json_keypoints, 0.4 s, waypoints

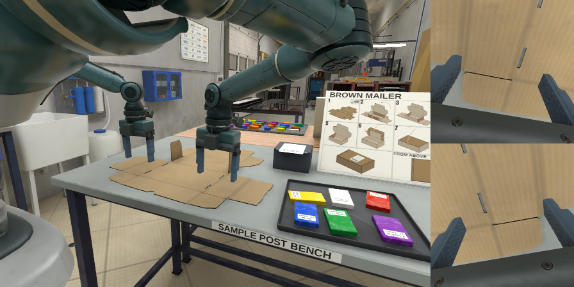R 450 -114 915, 1 4 -100, -5 -100 -4, 93. L 463 178 916, 0 -2 -100, -5 -100 2, 93. Base. Camera -108 -389 1157, 87 43 -25, 45 -89 0
{"right": {"points": [449.1, -118.5, 1034.4, 453.0, -57.3, 916.7, 447.2, -170.5, 912.3]}, "left": {"points": [462.6, 181.3, 1035.6, 460.2, 122.1, 916.9, 465.3, 234.8, 914.3]}, "base": [0.0, 0.0, 0.000]}

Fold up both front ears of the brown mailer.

{"right": {"points": [389.1, -122.9, 997.9, 392.0, -58.4, 880.5, 386.0, -177.2, 875.5]}, "left": {"points": [402.2, 190.5, 998.4, 399.4, 127.1, 880.0, 405.0, 248.0, 877.0]}, "base": [-0.6, 0.2, 0.000]}
